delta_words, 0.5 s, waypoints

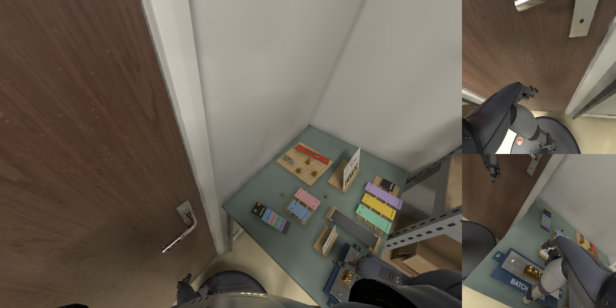R 376 622 42, -2 100 2, -70 -2 72, 71, tips 15 -12 123, 15 105 123, 7 44 74, -10 40 66, -22 39 59. L -95 701 31, 29 91 31, 93 -18 -33, 96, tips 15 12 123, 21 -106 124, 4 -106 125, -13 -107 122, -28 -104 102. Base. Camera 696, 0 75 66, 100 0 0

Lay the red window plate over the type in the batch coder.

R right 9 up 2 away 11 cw 6 close 18t500515501i500482499m500500500r500500500l501500500 L right 1 away 1 B500500500
